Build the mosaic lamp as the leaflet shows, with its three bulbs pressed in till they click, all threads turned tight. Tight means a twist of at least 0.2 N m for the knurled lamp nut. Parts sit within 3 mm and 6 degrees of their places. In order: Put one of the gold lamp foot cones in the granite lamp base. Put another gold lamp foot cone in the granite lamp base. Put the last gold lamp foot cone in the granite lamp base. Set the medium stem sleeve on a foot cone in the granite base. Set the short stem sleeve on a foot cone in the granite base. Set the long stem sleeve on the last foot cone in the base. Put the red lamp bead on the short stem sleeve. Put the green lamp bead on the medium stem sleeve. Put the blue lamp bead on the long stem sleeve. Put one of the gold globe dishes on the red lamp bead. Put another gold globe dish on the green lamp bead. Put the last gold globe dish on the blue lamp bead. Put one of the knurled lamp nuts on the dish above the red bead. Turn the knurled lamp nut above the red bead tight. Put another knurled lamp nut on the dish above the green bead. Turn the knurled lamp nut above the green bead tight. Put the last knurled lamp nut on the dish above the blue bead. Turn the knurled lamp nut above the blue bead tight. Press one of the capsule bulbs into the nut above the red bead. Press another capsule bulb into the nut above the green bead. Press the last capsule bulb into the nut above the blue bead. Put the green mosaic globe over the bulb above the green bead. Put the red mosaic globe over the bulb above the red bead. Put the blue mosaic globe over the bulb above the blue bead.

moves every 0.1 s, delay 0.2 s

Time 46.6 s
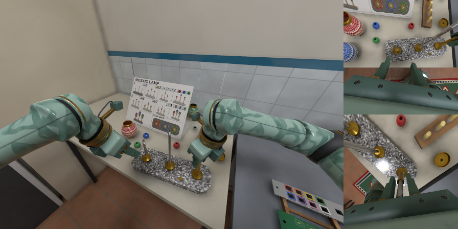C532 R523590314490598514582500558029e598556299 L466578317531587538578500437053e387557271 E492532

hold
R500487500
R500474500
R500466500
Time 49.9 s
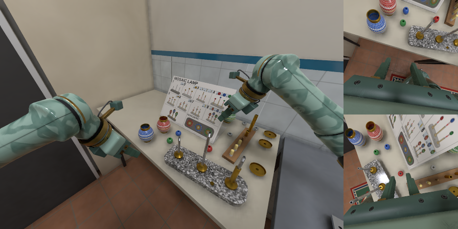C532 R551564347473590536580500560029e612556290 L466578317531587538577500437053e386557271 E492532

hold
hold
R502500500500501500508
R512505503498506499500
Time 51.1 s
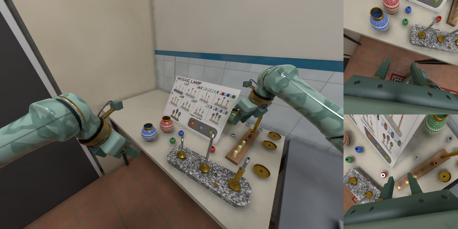C532 R579578356493596527597501524037e616556285 L466578317531587538578500437053e386557272 E492532

R543523519488525499500
R539523517489523500500
R535521515491519501500
R528518512494513501500
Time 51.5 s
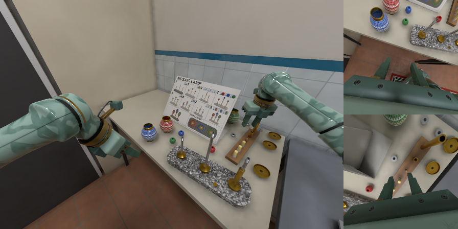C532 R597588364501600509599501488037e610555292 L466578317531587538578500437053e387557271 E492532

R521514508496508500500
R512507504498504499500
hold
hold
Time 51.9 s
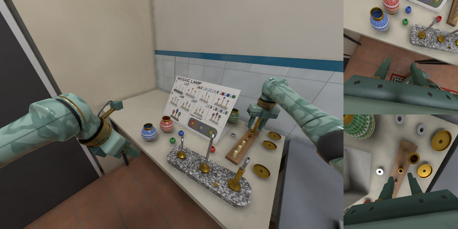C532 R609596368499600499596500471037e602554297 L466578317531587538578500437053e387557271 E492532

hold
hold
hold
R499499500
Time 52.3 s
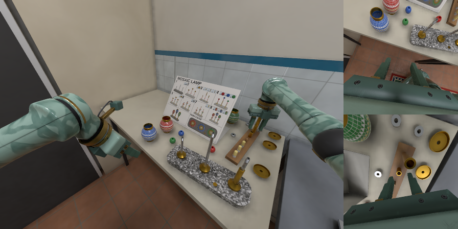C532 R609596368500600500595500470037e602554297 L466578317531587538578500437053e387557271 E492532

hold
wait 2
R498507501
R497515501
R498520501
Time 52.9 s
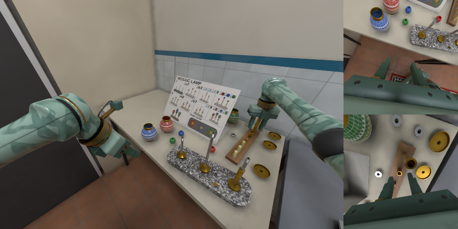C532 R609596369500600500595500470037e602554298 L466578317531587538578500437053e387557271 E492532

R499520500501500500500
R499518500
R500514499
R500508500
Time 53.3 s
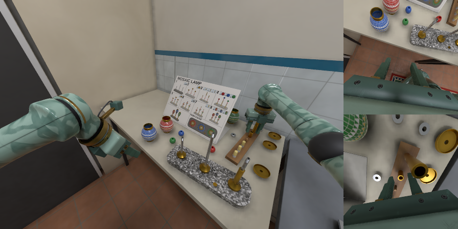C532 R608605369500600500595500470037e601558297 L466578317531587538578500437053e387557271 E492532

hold
hold
hold
R500499499500500500463
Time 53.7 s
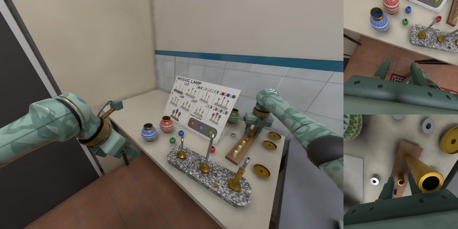C532 R608608369500600500595500470037e601559297 L466578317531587538578500437053e387557271 E492532

hold
hold
hold
R500494500
R500485500
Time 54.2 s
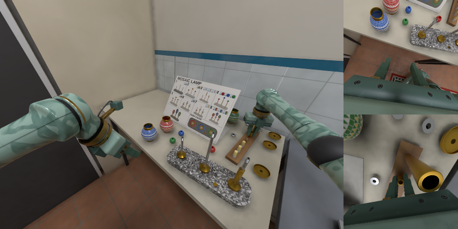C532 R608608369500600500595500470015e601559297 L466578317531587538578500437053e387557271 E492532

R498475499
R495469497
R487465493
R476462488
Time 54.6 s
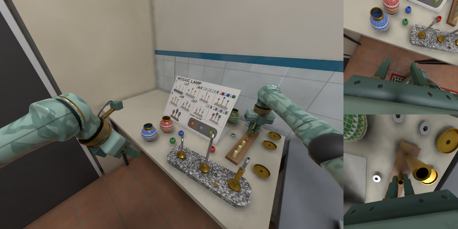C532 R607600369500600501595500470015e602556297 L466578317531587538578500437053e386557271 E492532

R465463485
R459467483
R455471483499500501500
R452474483
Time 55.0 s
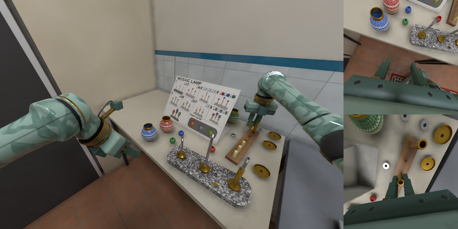C532 R594584364501600501595500470015e606552295 L466578317531587538577500437053e387557271 E492532

R451478484
R449480484e494478504
R448483484e490477507
R448485484
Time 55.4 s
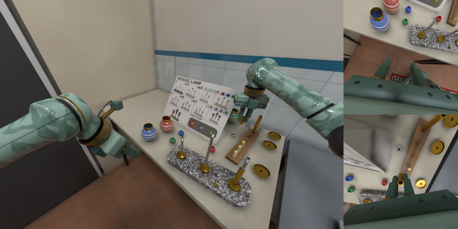C532 R576575358501600501595500470015e605544296 L466578317531587538578500437053e387557271 E492532

R446488484
R446492484
R446495483
R447498481500500501500
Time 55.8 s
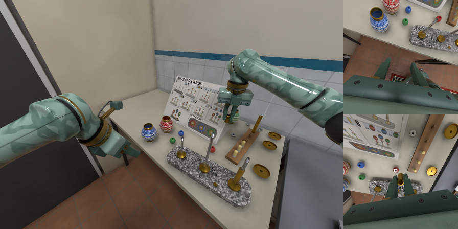C532 R554569351501600501595500470015e598537300 L466578317531587538578500437053e387557271 E492532

R447501480
R449503479
R451506478
R453508477
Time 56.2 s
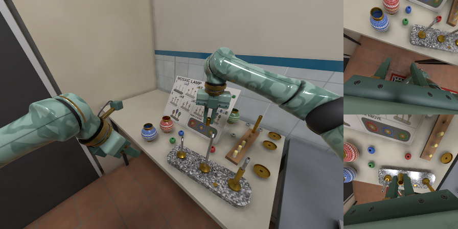C532 R531569343500600500595500470015e587535305 L466578317531587538578500437053e387557271 E492532

R459509478
R469507483
R481504489
R492501495
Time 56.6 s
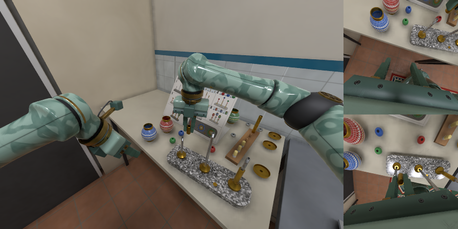C532 R512573334501600500595499470015e577534308 L466578317531587538578500437053e387557271 E492532

R498500498
hold
hold
hold
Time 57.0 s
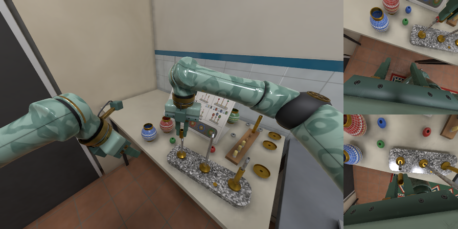C532 R509573332500600500595500470015e575535308 L466578317531587538578500437053e387557271 E492532

hold
R501499499
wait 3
R503501506
R505503511
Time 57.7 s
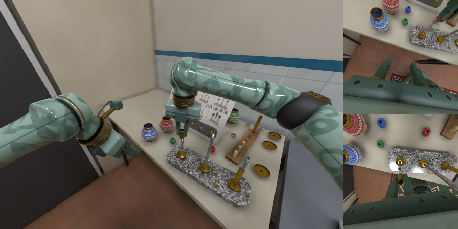C532 R509573332500600500595500470015e576535308 L466578317531587538578500437053e387557271 E492532

R504506509
R501508504
R500508501
R500508500
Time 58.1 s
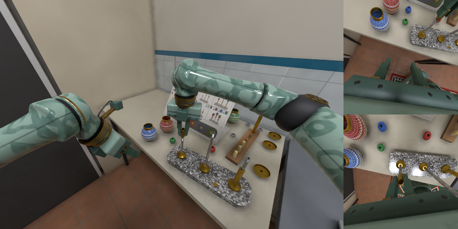C532 R511576336500600500595500470015e576537308 L466578317531587538578500437053e387557271 E492532

R501505499
hold
hold
hold
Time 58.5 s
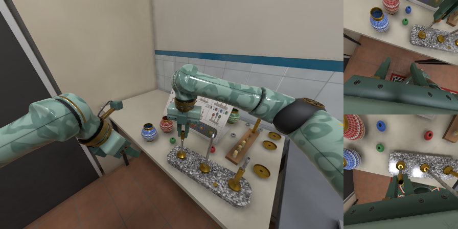C532 R511578336500600500595500470015e576539308 L466578317531587538578500437053e387557271 E492532

R500510500e501511500
R500521500e500519501
R500530499e501524500
R500533499
R500531499
